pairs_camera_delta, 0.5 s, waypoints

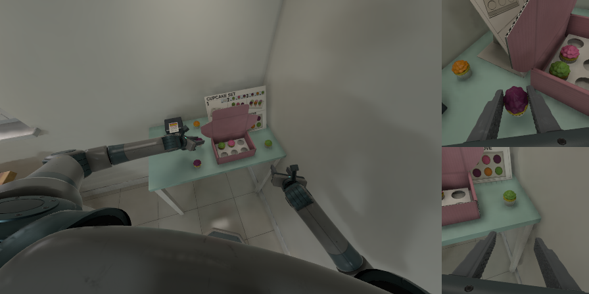R 308 113 765, 14 -24 96, 98 15 -10, 69. L -133 -42 920, 41 -10 91, 83 46 -33, 41. Base. Head 11 54. Camera 826, 0 -58 -82

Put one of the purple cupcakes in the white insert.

R: position x=+1 y=+0 z=+1 rotation rx=-0.1 ry=+0.0 rz=+0.0 | L: position x=+108 y=+4 z=-52 rotation rx=+0.2 ry=-8.7 rz=-12.6 grip=-1 | base forward=+0 left=+0 turn_left=+0.0 | head pan=-0.1 tilt=+0.0
